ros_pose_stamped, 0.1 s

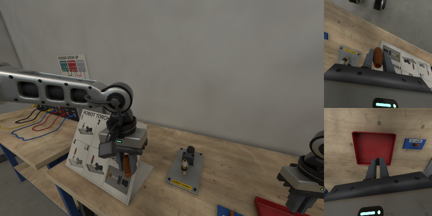R 408 -306 110, 0 0 -100, -7 100 0, 10. L 349 169 208, 0 0 -100, 0 100 0, 25. Base. Camera 131 20 478, 92 20 -34, 21 -98 0
right_pose: {position: {x: 0.4082, y: -0.3064, z: 0.1097}, orientation: {x: -0.037, y: 0.999, z: 0.001, w: 0.001}}
right_gripper: {position: 0.0104}
left_pose: {position: {x: 0.3490, y: 0.1689, z: 0.2085}, orientation: {x: 0.001, y: -1.000, z: -0.002, w: 0.001}}
left_gripper: {position: 0.0252}
base: {forward: 0.0000, left: 0.0000, turn_left: 0.000}

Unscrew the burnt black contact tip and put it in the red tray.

right_pose: {position: {x: 0.4039, y: -0.3196, z: 0.0887}, orientation: {x: -0.034, y: 0.999, z: 0.001, w: 0.001}}
right_gripper: {position: 0.0004}
left_pose: {position: {x: 0.3490, y: 0.1689, z: 0.2086}, orientation: {x: 0.000, y: -1.000, z: -0.002, w: 0.000}}
left_gripper: {position: 0.0000}
base: {forward: -0.0002, left: 0.0000, turn_left: 0.000}
